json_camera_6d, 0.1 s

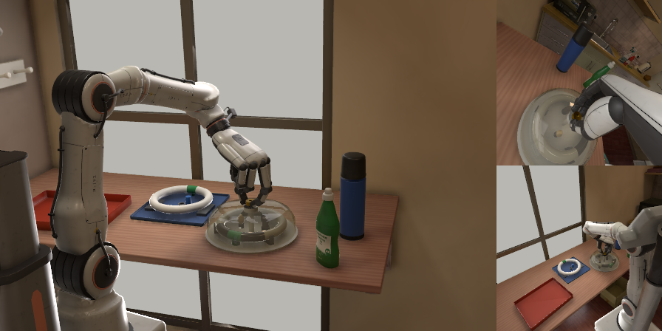R 6 89 1525, 2 95 30, 82 15 -55, 16, tips 22 47 176, 34 83 178, 9 84 177, -14 58 81, -31 59 73. Base. Camera 1433, -3 -95 -31
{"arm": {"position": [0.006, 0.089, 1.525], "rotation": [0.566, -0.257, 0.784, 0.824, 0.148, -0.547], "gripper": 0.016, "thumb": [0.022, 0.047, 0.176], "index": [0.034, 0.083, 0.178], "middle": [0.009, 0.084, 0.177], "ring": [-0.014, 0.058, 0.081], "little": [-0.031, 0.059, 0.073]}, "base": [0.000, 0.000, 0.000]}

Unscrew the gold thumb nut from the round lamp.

{"arm": {"position": [0.005, 0.090, 1.523], "rotation": [0.164, -0.301, 0.940, 0.986, 0.023, -0.165], "gripper": 0.000, "thumb": [0.023, 0.065, 0.171], "index": [0.033, 0.076, 0.175], "middle": [0.009, 0.078, 0.175], "ring": [-0.015, 0.060, 0.079], "little": [-0.031, 0.060, 0.073]}, "base": [0.000, 0.000, 0.000]}
